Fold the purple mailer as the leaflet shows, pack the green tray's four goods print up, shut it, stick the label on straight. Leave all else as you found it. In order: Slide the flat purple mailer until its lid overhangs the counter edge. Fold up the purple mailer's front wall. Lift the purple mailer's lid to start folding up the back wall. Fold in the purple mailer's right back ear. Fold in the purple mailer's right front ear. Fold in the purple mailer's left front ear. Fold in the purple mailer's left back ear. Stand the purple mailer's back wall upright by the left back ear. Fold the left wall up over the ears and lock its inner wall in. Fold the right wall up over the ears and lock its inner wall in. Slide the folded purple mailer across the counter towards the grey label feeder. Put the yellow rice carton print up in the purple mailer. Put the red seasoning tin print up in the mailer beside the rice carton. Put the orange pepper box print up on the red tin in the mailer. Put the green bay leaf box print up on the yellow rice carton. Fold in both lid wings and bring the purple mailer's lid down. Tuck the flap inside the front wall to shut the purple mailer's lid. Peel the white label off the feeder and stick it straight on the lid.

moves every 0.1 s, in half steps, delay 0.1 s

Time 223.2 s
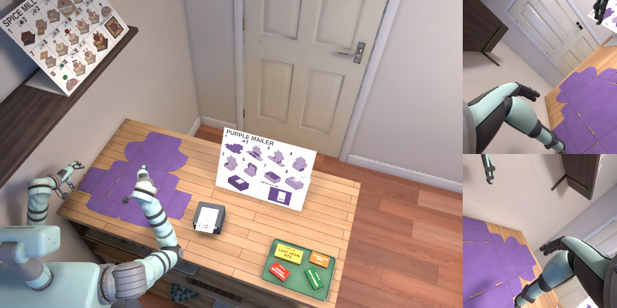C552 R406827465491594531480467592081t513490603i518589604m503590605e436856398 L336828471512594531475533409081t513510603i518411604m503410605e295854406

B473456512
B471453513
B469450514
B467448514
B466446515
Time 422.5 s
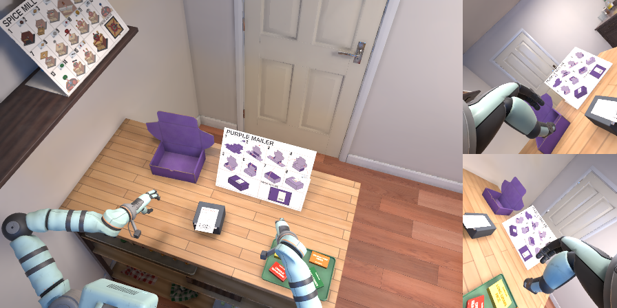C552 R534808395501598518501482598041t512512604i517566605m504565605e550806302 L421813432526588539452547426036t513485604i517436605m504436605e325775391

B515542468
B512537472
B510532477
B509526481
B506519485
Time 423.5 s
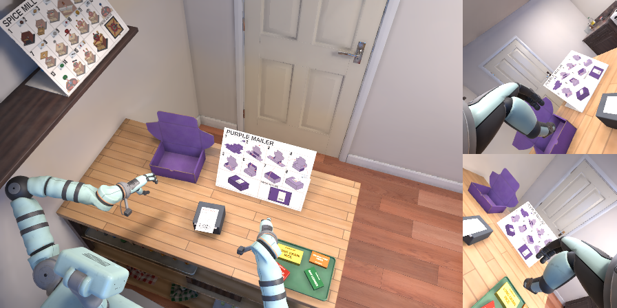C552 R522808396503598517516482597041t512512604i517566605m504565605e524806301 L417813450532588534441547434036t513485604i517436605m504436605e315775424

hold
hold
hold
hold
hold
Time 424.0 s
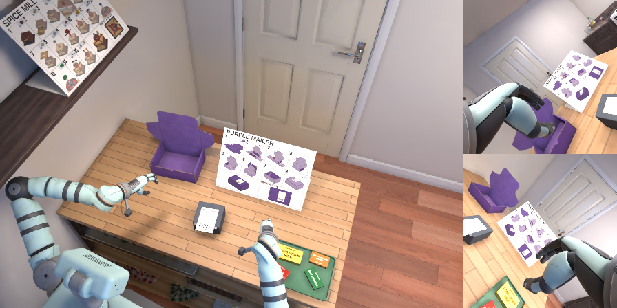C552 R523808395503598517516482597041t512512604i517566605m504565605e524806302 L417813449532588535441547434036t513485604i517436605m504436605e315775424

R512520488495512503500t500499500i501501500m500502500 L501522529496492502500t500499500i500501500m500501500
R523542480489522505500t500494500i501506500m500507500 L502546564495484503500t500497500i500502500
R527550478488526508500t500488500i500512500m500513500 L504556576493482504500t500493499i500505499m500502499
R527550478488526508500 L502556577493482504500t499500500i501500500m499500500
R527550478486526507500 L501554575493482504500i500499500
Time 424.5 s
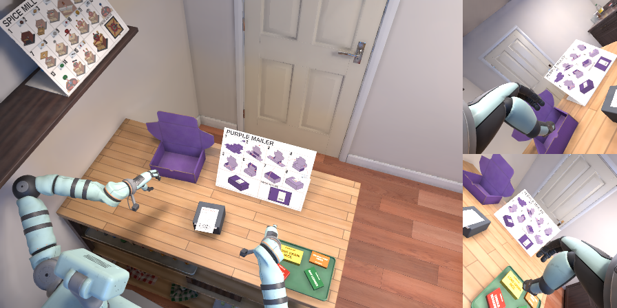C552 R527816392501599511530489595052t512507604i518572605m503572605e523805297 L418821460527590534446543427032t513482604i517439605m504437605e320779428

R526548476486526507500 L501556573494482505500t500503501m500499501e538520523
R526548476487526506500 L501556573494482505500i500499500e543522523
R526548476487526506500 L502554572495482503500e543528523
R526548476487526506500 L503554574495482503500e546528522
R527550478487526506500 L501556575493482504500
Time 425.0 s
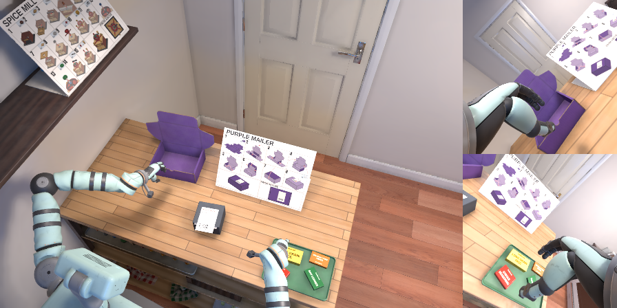C552 R534829386496600500550502586065t512500604i517578605m503579605e522804294 L419836479518593531457536417034t513484605i518438605m503437605e330785434

R527548478487526506500 L501554575493482504500
R526550476487526506500 L503554574495482503500
R526550476487526506500 L503554574496482504500
R525544479487524506500 L501550569496484504500
R513524487493514504500 L500530540498490501500
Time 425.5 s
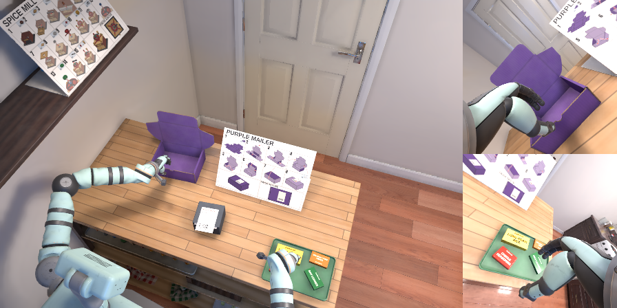C552 R542844380488599490570516570065t512500604i517578605m503579605e523806294 L420852500510596526470528409034t513484605i518437605m504437605e344795439

L497508513
L496496500
hold
R497496499500500500500
hold
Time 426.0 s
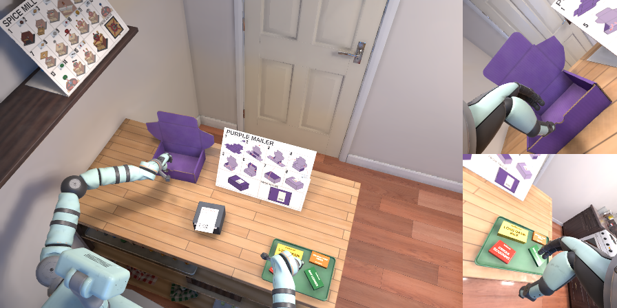C552 R545849377484598487575521562065t512500604i517578605m503579605e523807294 L420858508507596526476526407034t513484605i518437605m504437605e348799440

L499512507498500501500t500497500m500501500
L500534518496500502500t500492499i500504500m500503500
L502548521496500500500t500497500i500501500m500501500
L500550518496500500500t500501500i500501500m500502500e531538505
L500548513e527532500
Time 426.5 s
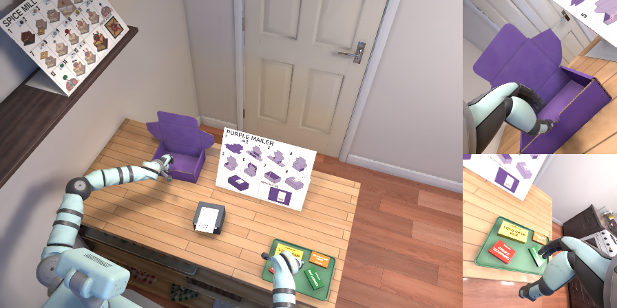C552 R545849378484598487575521562065t512500604i517578605m503579605e523808295 L421865511506597523475524406027t513479604i518439605m504439605e352804441

L498548505500502500500
L498546501
L497546499
L497536499
hold
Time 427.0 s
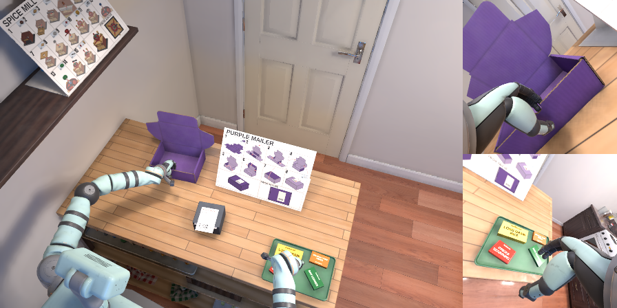C552 R545849378484598487575521562065t512500604i517578605m503579605e523808295 L421879513506597522475522406030t513482605i518439605m504440605e356813441

hold
L496496497
hold
Lt500495500i500504500m500505500
hold
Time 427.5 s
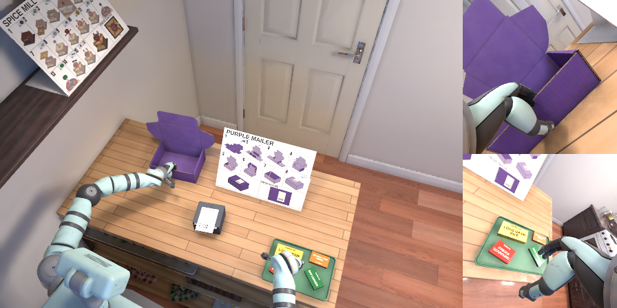C552 R545849378484598487575521562065t512500604i517578605m503579605e523808295 L421882513506597522475523406030t513482605i518439605m504440605e356814441

Lt500495500i500504500m500505500
Lt500495500i500504500m500505500
Lt500496500i500504500m500505500
Lt500495500i500504500m500505500
Lt500495500i500504500m500505500
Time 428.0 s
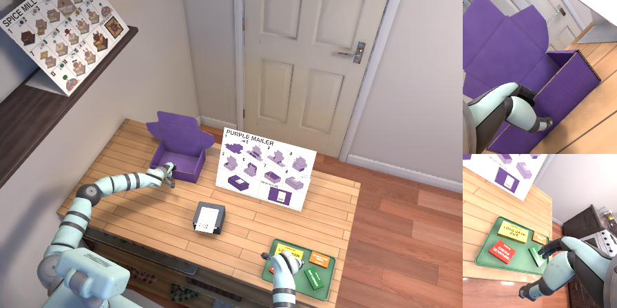C552 R545849378484598487575521562065t512500604i517578605m503579605e523808295 L421882513506597522475523406018t513476605i518444605m504446605e356814441

Lt500495500i500504500m500505500
Lt500495500i500505500m500506500
Lt500495500i500505500m500506500
Lt500499500i500505500m500505500
Li500505500m500501499
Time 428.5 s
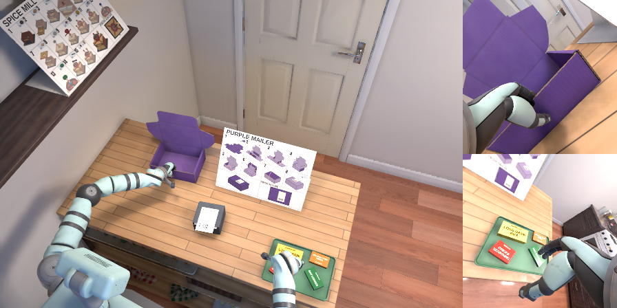C552 R545849378484598487575521562065t512500604i517578605m503579605e523808295 L421882513506597522475523406004t513469605i518451605m504454606e356814441

Lt500501499i500505500
Lt500493498i500502499m500504498
Lt501485495i499505497m500506498
Lt502479492i499509495m500508497
Lt502480492i499510495
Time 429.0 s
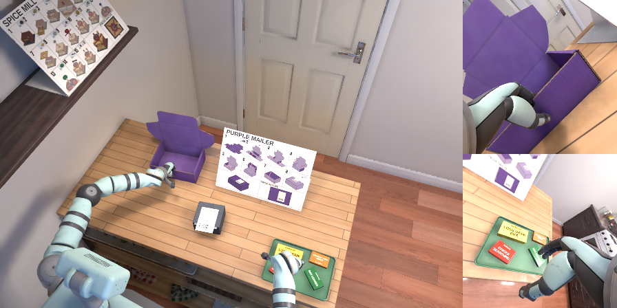C552 R545849378484598487575521562065t512500604i517578605m503579605e523808295 L421882513506597522475523406000t513468605i518456605m503456605e356814441

Lm501509495
hold
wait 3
L492496479
L484496445
L482496422498502501500e459472502
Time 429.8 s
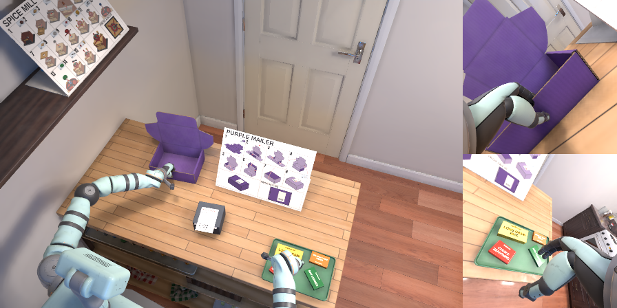C552 R545849378484598487575521562065t512500604i517578605m503579605e523808295 L420882510506597522474523406000t513466604i517456605m503456606e355814441

L480496414e460472500
R496498497 L479498412496502500500e464480500
L480498414e466486499
L481498416496502502500e472486498
R497496499 L481500416496504502500e474488497
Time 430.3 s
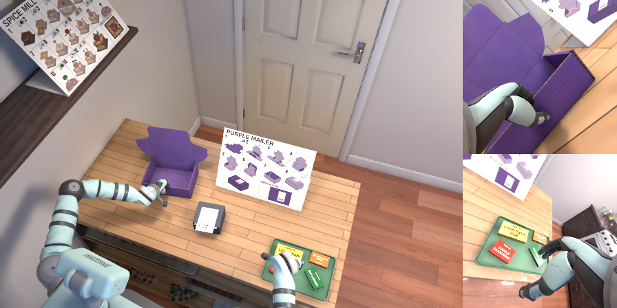C552 R545849377484598487575521562065t512500604i517578605m503579605e523808295 L415881487506598520473521406000t513466604i517455605m503456606e343807441

L483500415496504502500e479488497
L483498415496502500500e487490497
L483498415495502503500
L484498414495504503500
L486498413496504502500
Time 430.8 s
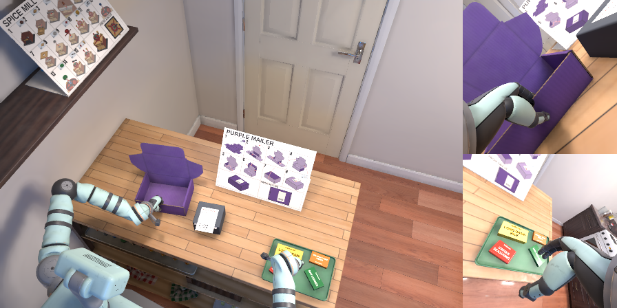C552 R545849378484598487575521562065t512500604i517578605m503579605e523807295 L412881466506598518470519406000t513466604i517455605m503457605e338804441

L486498413496504502500
L486500418495504503500t500482493i500512495m501507497e512500501
L486500422494504501500e518494500
L486498431e516500501
L487498446
